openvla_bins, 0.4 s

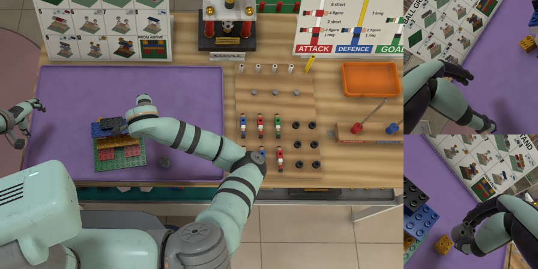R -162 -58 1109, 0 35 94, -9 -93 35, 25, tips 13 20 104, 20 57 105, 6 58 105. L -484 -38 1107, 0 34 94, -30 90 -32, 72, tips 13 3 105, 20 -81 106, 6 -81 105. Base. Camera 1949, 0 -35 -94

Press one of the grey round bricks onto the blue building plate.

91 134 120 128 126 119 33 128 128 128 128 128 128 127 127 128 128 128 128 128 128 128 227 128 128 128 128 128 128 128 128 128 128 128 128
